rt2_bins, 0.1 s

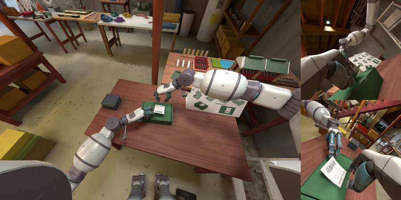R 559 -86 142, 1 1 -100, 20 98 1, 28, tips 21 34 153, 30 82 154, 6 82 154. L 455 -4 111, 37 -72 -59, -26 52 -81, 14, tips 21 -41 153, 30 -74 155, 6 -76 154. Base. Head 0 54. Camera 120 0 745, 59 0 -81, 0 -100 0

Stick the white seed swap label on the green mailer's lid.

0 128 128 128 128 128 128 196 128 128 128 128 128 128 128 128 128 129 127 128 128 128 130 242 128 127 128 128 128 128 128 130 128 128 128 128 128 128
